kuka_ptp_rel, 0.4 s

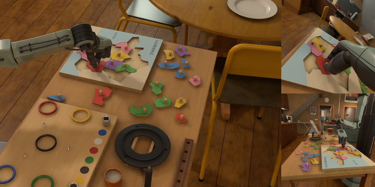R joints -18 1 100 33 -78 -52, 467 255 37, -2 7 -100, 34 94 6, 1, tips 19 42 148, 22 69 150, 8 54 76, -14 51 67. Torso joints 682. Base. Camera 690 -954 1019, -2 73 -68, 100 7 4

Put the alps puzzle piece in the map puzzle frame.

PTP_REL {A1 0.01, A2 -0.03, A3 0.05, A4 0.01, A5 -0.01, A6 -0.01}
GRIP(8.4)
SET_thumb({thumb_x -0.2, thumb_y -4.9, thumb_z 0.2})
SET_index({index_x -1.0, index_y 6.7, index_z 0.3})
